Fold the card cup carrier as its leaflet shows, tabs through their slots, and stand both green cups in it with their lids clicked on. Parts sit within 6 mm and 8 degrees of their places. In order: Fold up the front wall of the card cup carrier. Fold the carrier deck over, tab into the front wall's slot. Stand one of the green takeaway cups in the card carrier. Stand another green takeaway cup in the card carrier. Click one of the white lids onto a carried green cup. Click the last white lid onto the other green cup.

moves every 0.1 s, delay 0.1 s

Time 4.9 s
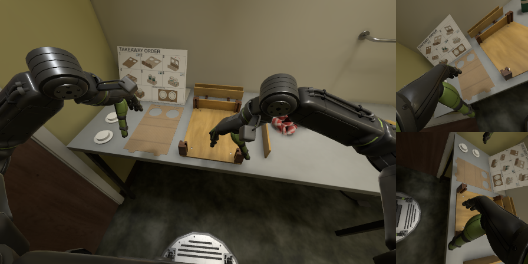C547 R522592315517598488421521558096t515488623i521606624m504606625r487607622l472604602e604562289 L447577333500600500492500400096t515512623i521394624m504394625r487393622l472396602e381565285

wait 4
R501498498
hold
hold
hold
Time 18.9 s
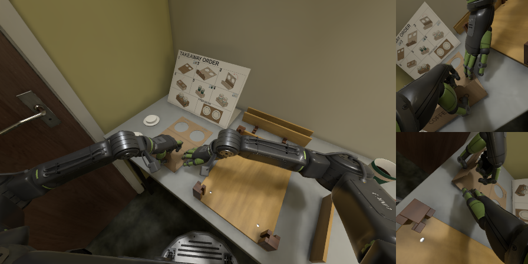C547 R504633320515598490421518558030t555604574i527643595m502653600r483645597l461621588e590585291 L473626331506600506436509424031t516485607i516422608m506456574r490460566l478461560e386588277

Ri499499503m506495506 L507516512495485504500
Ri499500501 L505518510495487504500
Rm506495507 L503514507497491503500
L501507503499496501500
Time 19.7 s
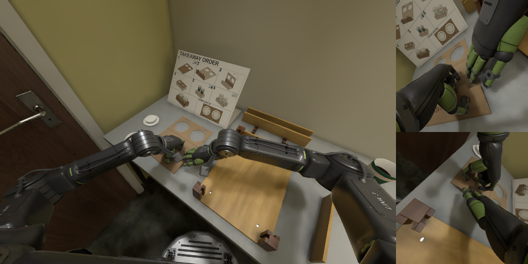C547 R503633320515598490421518558030t555604574i526644596m504654601r483645597l461619590e590585291 L475633335500600500452500412028t515482606i516422608m506456574r490460566l478461560e394595282

Rm506493508l499504495 L499495497
Rm506493508 L496488494t501502500
Rm506493508 L491483488
L486480481t501502500
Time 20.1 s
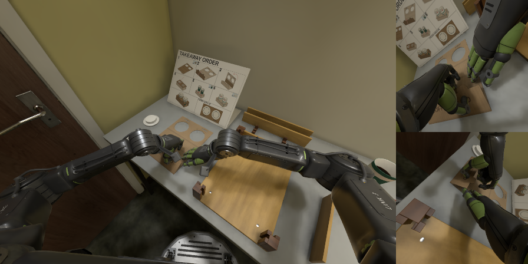C547 R503632320514598490421517558030t555604574i526644596m505654602r483645597l461620588e590585291 L473628333500600500452500412029t516484607i516422608m506456574r490460566l478461560e391593281

L485480477t500501500
L484482478t500499500i500501500
L489478486t500498500i500502500
Rm504493507 L497469498t500495499i501505499m500500498r500499498l501500498
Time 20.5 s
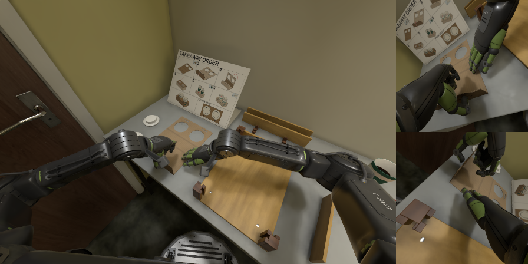C547 R503632320514598490421517558030t555604574i526644596m506654602r483645597l461621588e590585291 L467620325500600501452501412029t516483607i516423608m506456574r490460566l478461560e384587277

R499500499m503493507 L508472516499501500500t501494500i501505500m500501500r500500501l501500500
R496494501 L518484534499503501500i501505500m500500501r500500501
R494489502m502494506 L523495545498504501500i500504501l500500501
R492486502m501497504 L524501548497503502500i500504500
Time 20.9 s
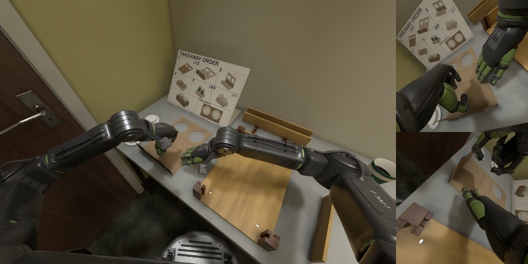C547 R502630320516598489420519557027t555604574i526644596m508648608r483645597l461621588e588584293 L473612338499600498449498414020t517477607i517430608m506456574r490460566l479461560e393586288

R493484494m498502498 L523504548497503503500
R494482480500501499500m496505495 L522506548496503503500t500497500
R494487472 L522507548496503503500t500499499i501502499m500500499r500500499
R491495471m498503496 L522508548496503503500t500496498i501506498m500500497r500500497l500500498
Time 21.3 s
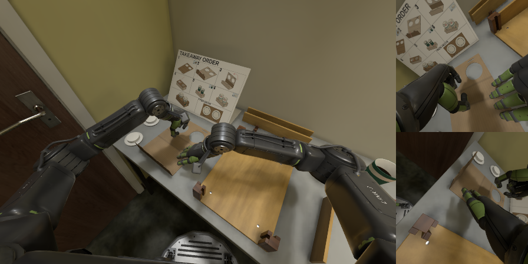C547 R499624314517598488421520558029t555604574i526644596m505652604r483645597l461621588e585582295 L482615359494599491445489417016t517475607i517432607m506456574r490460566l479461560e411585302

R492499479 L521509547496503503500t500499499i500502500m500500499r500500499l500500499
L520509546496503503500t500496499i500503499m500500499r500500499l500500499
R500500498m500501499 L518513540497502503500t500500501i499497501m500500502r500500502l500500501
L515521532498502502500
